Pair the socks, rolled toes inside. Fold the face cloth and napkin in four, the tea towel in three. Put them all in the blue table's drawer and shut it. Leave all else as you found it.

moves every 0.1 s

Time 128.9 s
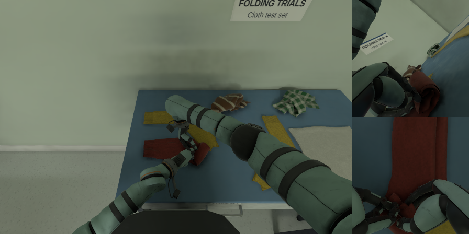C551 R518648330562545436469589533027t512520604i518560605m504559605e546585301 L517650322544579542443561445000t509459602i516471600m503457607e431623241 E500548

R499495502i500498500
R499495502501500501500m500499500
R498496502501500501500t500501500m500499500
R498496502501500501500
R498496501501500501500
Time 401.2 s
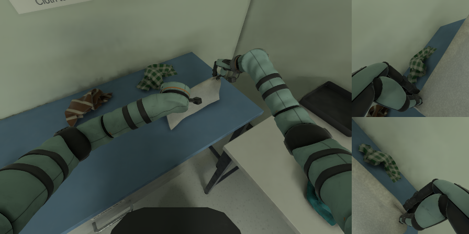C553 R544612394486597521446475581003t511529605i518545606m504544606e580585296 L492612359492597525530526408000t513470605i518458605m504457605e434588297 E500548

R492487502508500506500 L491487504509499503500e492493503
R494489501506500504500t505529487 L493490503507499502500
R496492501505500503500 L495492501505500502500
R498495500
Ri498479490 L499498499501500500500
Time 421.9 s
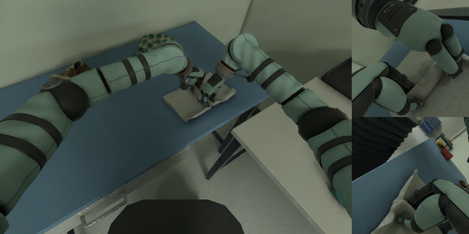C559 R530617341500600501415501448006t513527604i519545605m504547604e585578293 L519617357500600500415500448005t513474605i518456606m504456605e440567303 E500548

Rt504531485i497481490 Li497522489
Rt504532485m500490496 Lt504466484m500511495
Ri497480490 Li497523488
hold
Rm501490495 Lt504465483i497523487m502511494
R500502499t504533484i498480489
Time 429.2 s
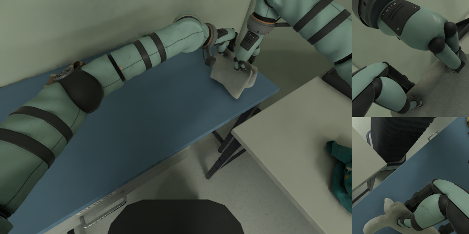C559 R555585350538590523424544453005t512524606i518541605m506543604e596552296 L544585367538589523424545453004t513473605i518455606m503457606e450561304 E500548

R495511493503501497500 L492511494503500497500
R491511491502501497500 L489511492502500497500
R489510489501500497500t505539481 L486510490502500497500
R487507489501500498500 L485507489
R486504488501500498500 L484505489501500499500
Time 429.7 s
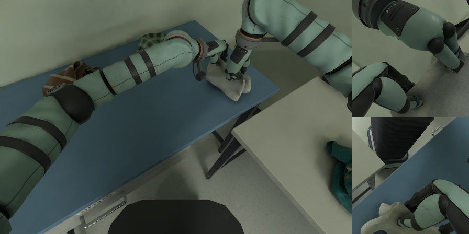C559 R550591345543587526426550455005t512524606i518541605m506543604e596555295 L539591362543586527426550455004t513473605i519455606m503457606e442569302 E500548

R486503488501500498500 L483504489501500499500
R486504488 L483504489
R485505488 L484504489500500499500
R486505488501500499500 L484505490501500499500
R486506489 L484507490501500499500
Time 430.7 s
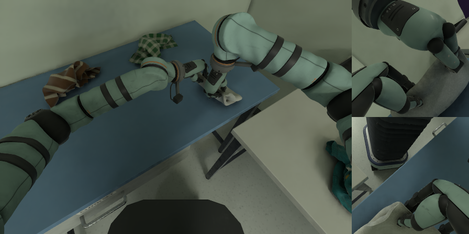C559 R535600335545584528428554456005t512524606i518541605m506543604e591562297 L524600352546584529428554456004t513472605i519455606m503457606e424582294 E500548

R489510490501500499500 L487511492
R489511490 L487511492501500499500
R489511491500500499500 L487511492
R489511490501500498500 L487511492501500499500
R489511490 L487511492501500498500
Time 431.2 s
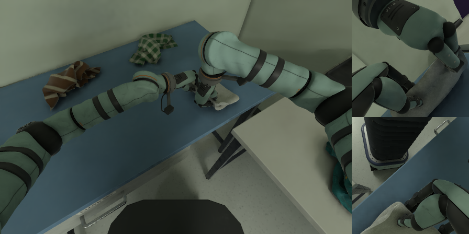C559 R529607331547583529429556457005t512524606i518541605m506543604e587566297 L518607348547583530429556456004t513472605i519455606m503457606e418587288 E500548

R489512491501500498500 L488512492501500498500
R490512491501500497500 L488512492502500498500
R491510492501500498500 L489510493502500498500
R493507493501500499500 L492508495
R496505495501500499500 L494505496501500499500
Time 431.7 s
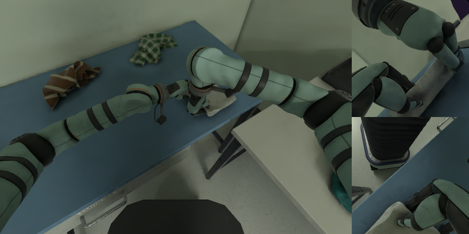C559 R525613328550581530431558458005t512524606i518541605m506543604e583570297 L513613345550581531431559457004t513472605i519455606m503457606e413591283 E500548

R498502497501500499500 L497502498
hold
L499499500
R501499498
Ri497480489
R500498498t504529488i499489494m498497497 L498498499t502476490i498517493m501505496
R499498497t502509496i500508500m498509500 L497498498t500495497i499498498m501492499
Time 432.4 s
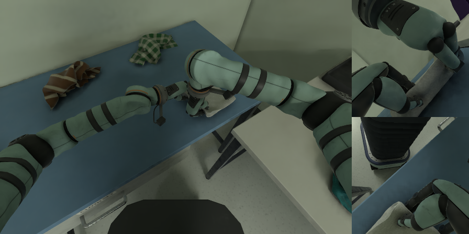C559 R524614327550581531431559458005t512524606i518541605m506543604e583570298 L513613344550580532432559458004t513472605i518455606m503457606e413592282 E500548

R497497496500500500500t501494499i501519501m499517501 L495498498499501501500t500509500i500485500m501484500
R496496495t503491499i502519500m499517501e496503500 L495497497t500512500i501483499m501485499
R495496495t502489500i502516499m500514501 L495496496t500512500i501485498m500487499
R494497495t501494500i501506499m500506500 L494496495t500506500i500494499m500494500
R494497496t500499500m500501500 L494496495t500501500i500499500m500498500
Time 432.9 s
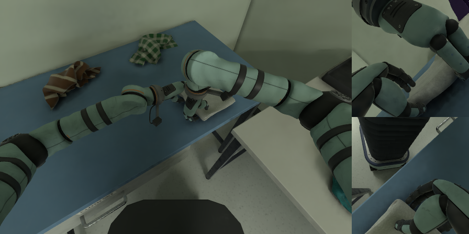C559 R521613325550581531431559458035t513516604i518564605m504564605e581571298 L510613343550581531431558458034t513484604i518437605m503437605e409590282 E500548

R494496496i500498500m500498500 L495496495i500502500m500501500
R494496495 L495496496
R495496495499500501500 L494496496i500501500
R495496496 L495496495500500501500
R495496496 L495496495
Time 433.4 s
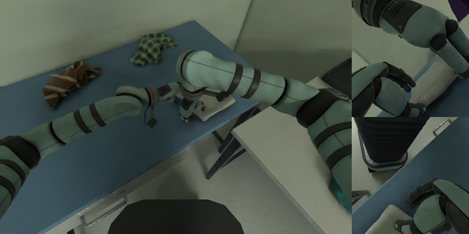C559 R518611323550581530431558457032t513517604i518562605m504562605e579570299 L507611341549581530430558458032t513483604i518438605m504438605e406589280 E500548

R495495496 L495495495
R495495496 L495495496
R495494496500500501500 L496494496499500501500
R496493496499500502500 L497493496
R498493497 L497493497499500501500
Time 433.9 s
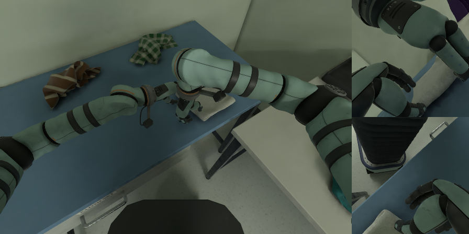C559 R515609322549582530430557457032t513517604i518562605m504562605e578568300 L504609339548582530430557457032t513483604i518438605m504438605e403588279 E500548

R498492498499500502500 L498492498499500502500
R498492498498500503500 L499491498498500503500
R499492498498500503500 L499492498498500503500
R500491499499500503500 L499492498498500503500
R500491499498500503500 L499491498498500503500
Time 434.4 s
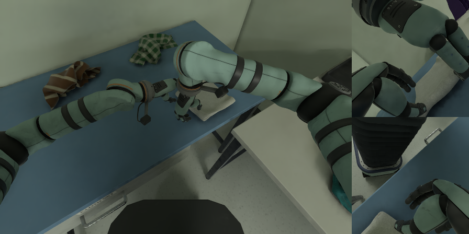C559 R514605321545585527427552455032t513517604i518562605m504562605e578566300 L503606339544585527427552455032t513483604i518438605m504438605e402584281 E500548

R500491498498500503500 L500491498498500503500
R500492499498500503500 L501492499499500503500
R500494499 L501493499499500503500
R500496499499500502500 L500495499
R500497499 L500497499
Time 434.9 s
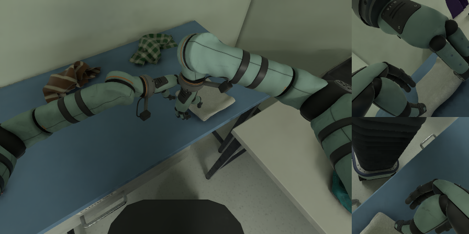C559 R514603321541588525425548454032t513517604i518562605m504562605e580565300 L502603338540588525425547454032t513483604i518438605m504438605e402581284 E500548

hold
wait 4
R501499499 L501499498
hold
R501498499 L501498499
hold
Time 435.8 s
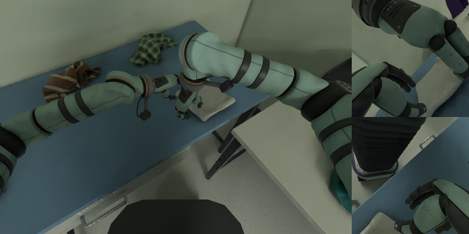C559 R514602321540588524425547454032t513517604i518562605m504562605e580565300 L503602338540588525425547454032t513483604i518438605m504438605e402581284 E500548

hold
hold
B501499507
B502497520
B504494534
B505493546
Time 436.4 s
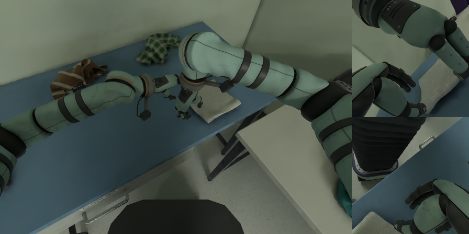C559 R514602321540588524425547454032t513517604i518562605m504562605e579565302 L503602338540588525425547454032t513483604i518438605m504438605e402581283 E500548

B506492556
B508491564
B508490570
B508489572
B509489571
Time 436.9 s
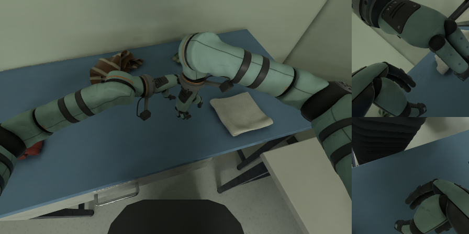C559 R514602321540588524425547454032t513517604i518562605m504562605e580565300 L503602338540588525425547454032t513483604i518438605m504438605e403581284 E500548

B508490568
B507491561
B506492552
B505494542
B503496529
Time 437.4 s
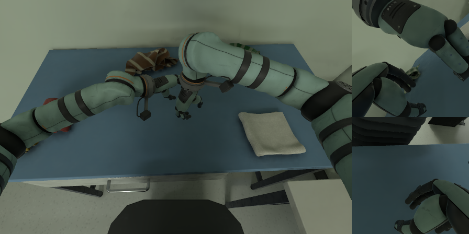C559 R514602321540588524425547454032t513517604i518562605m504562605e580565300 L503602338540588525425547454032t513483604i518438605m504438605e402581284 E500548

B501498514
hold
hold
hold
hold
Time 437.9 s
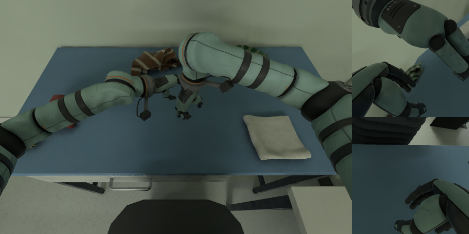C559 R514602321540588524425547454032t513517604i518562605m504562605e580565300 L503602338540588525425547454032t513483604i518438605m504438605e402581284 E500548

R503498501500503501500t500496500i500504500m500504500 L499498499t500504500i500496500m500496500
R506497502499506501500t500491500i500509500m500509500 L498498498500499501500t500509500i500491500m500491500
R510496504499510502500 L497497498
R512495505499514503500 L495497498499499501500
R514495506499516504500 L494497498498498502500
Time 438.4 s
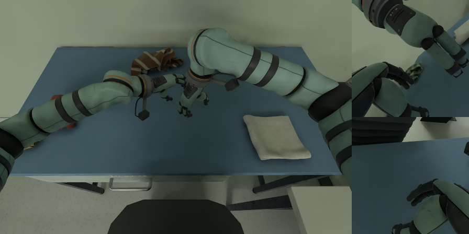C559 R517601322540590518419544462047t513510604i518570605m504570605e584565299 L501602338539589525425546453047t513491604i518430605m503430605e401580284 E500548

R515495507499517504500 L494497498499498502500
R515495507499517504500 L494497498499498502500
R515495507499516504500 L494497498499498502500
R515495507499516504500 L494496498499499502500
R515495507500517504500e514504491 L494497498499499502500
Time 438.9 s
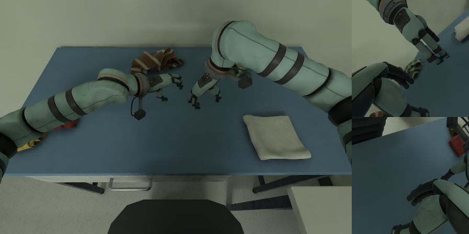C559 R526599327536593502407536493050t513508604i518570605m504571605e594564295 L497601337534591524425542449050t513492604i518429605m503429605e399579283 E500548

R515495507500517504500 L494497498499498502500
R515495507500517504500 L494497497499498502500
R515495507501517504500 L494496497499498501500
R515495506501516504500 L493497498499498501500
R516495506501516504500 L493497498499499502500
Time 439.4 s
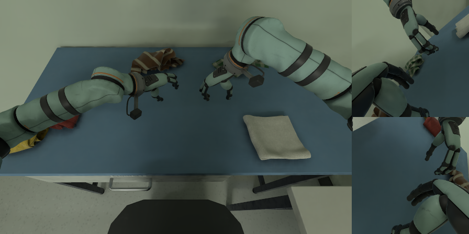C559 R533598330528596493407529521050t513508604i518570605m504571605e602565289 L494600337531592523426539446050t513492604i518429605m503429605e397577282 E500548

R515495507502517504500 L494497498499499502500
R515495507502517504500 L494497498498498502500
R515495506502517504500 L494497498498498502500
R515495506502517503500 L494496498
R515495506503516503500 L493496498499498501500
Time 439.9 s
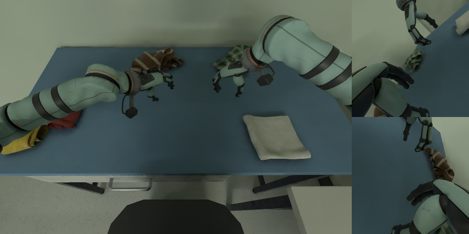C559 R542595335517598488418520554050t513508604i518570605m504571605e610563283 L490599336527594521426535442050t513492604i518429605m503429605e394574282 E500548

R515495506503516503500 L493497498499498502500
R515495506503517503500e509502490 L494497498499498502500
R515496506503517503500e508503490 L494497498499498502500
R515495506503517503500 L493497498498499502500
R515495505504517502500 L493497498498499501500
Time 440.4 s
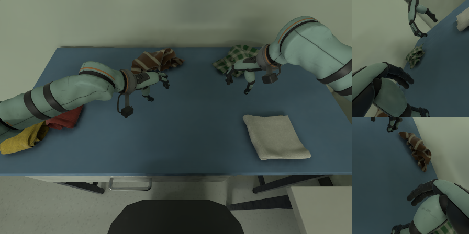C559 R550594339507599490439512578050t513508604i518570605m504571605e615563277 L486598336523595520427530439050t513492604i518429605m503429605e392572282 E500548

R515495505504517502500 L494497498499498501500
R514495505504516502500 L493497497499498502500
R515495506504516502500 L493497498499498502500
R515495506504517501500 L493497498499498502500
R514495505504517501500 L494496498498498501500
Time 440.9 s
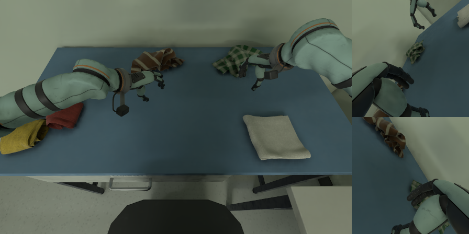C559 R558592342501600495464505593050t513508604i518570605m504571605e620561273 L483598335520596519428527436050t513492604i518429605m503429605e390570281 E500548

R514495505504516501500 L494496498498499501500
R514495506504517500500 L493497498499499502500
R514495505504517500500 L493497498499498502500
R514495505505516500500 L493497498499498501500
R514495505505516500500 L494497498499498501500
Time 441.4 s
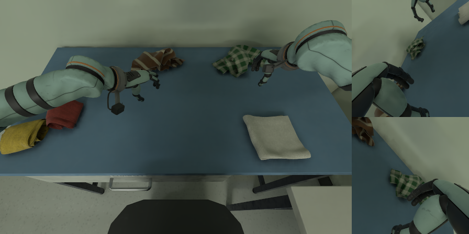C559 R567590346499600504498496600050t513508604i518570605m504571605e621559271 L478597334517597516430523433050t513492604i518429605m503429605e388567280 E500548

R512495505504515500500 L494497498499499502500
R509496504503512499500 L495497498499499501500
R506497502502508499500 L497498499
hold
hold
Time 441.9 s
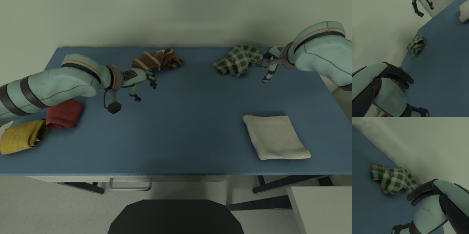C559 R571589349501600509517491598050t513508604i518570605m504571605e621559271 L476596334515598515431521431050t513492604i518429605m503429605e387565280 E500548

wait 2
L499498499
R499499499 L498498499
R498499499
R499498499
hold
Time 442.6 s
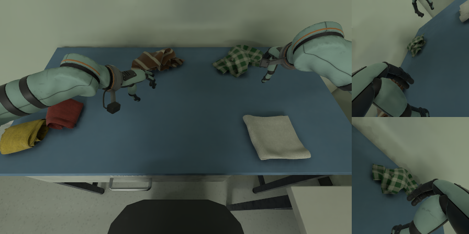C559 R571589349501600509517491598050t513508604i518570605m504571605e621559271 L476596334515598515431521431050t513492604i518429605m503429605e387565279 E500548

hold
R496499504500501500500t500499500i500501501m500501500
R492499510500502500500
R487499517500503500500i500501500 L499499499
R484500523500504500500
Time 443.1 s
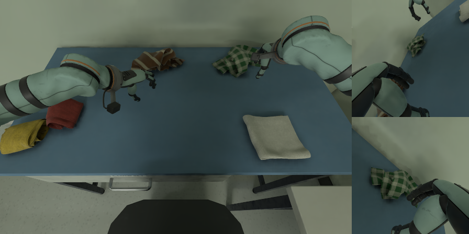C559 R567589355501600508521492597051t513507604i518571605m504571605e617561277 L476596334515598515431521431050t513492604i518429605m503429605e387565279 E500548

R481501526500505500500
R481502528501505500500
R481503528501505500500
R481505527500505500500
R481507527500504500500
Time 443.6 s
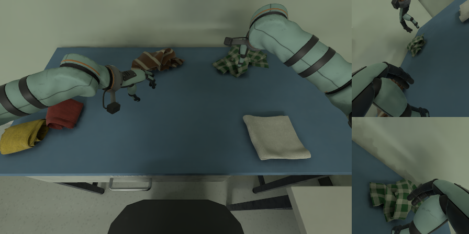C559 R558592369502600507529493595052t513507604i518572605m504571605e601564290 L476596334515598515431521431050t513492604i518429605m503429605e387565279 E500548

R482509528500503500500
R483510527500503500500
R484512526500503500500
R485515526500502501500
R486517524500501501500
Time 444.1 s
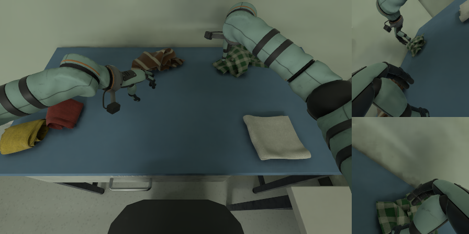C559 R549599385502600504535496594052t513507604i518572605m504571605e583564300 L476596334515598515431521431050t513492604i518429605m503429605e387565279 E500548

R489520520499500501500
R492522516498500501500
R495519510499500501500
R498513505499500501500
R500506501
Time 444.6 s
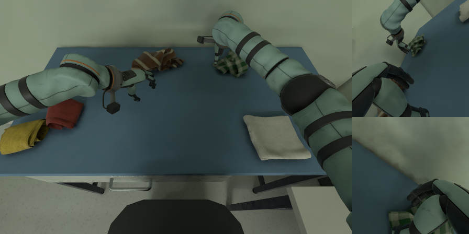C559 R545610393500600500535500594052t513507604i518572605m504571605e569564303 L476596334515598515431521431050t513492604i518429605m503429605e387565279 E500548

hold
hold
hold
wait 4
R501500498
R501502498
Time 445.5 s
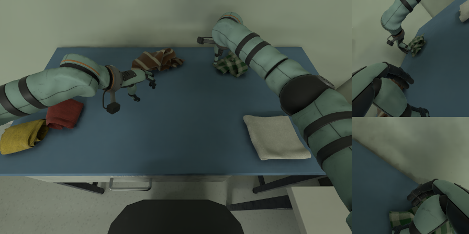C559 R544611393500600500535500594052t513507604i518572605m504571605e569564303 L476596334515598515431521431050t513492604i518429605m503429605e387565279 E500548

R500504498
R500506498
R500507498
R500508498
R500508498
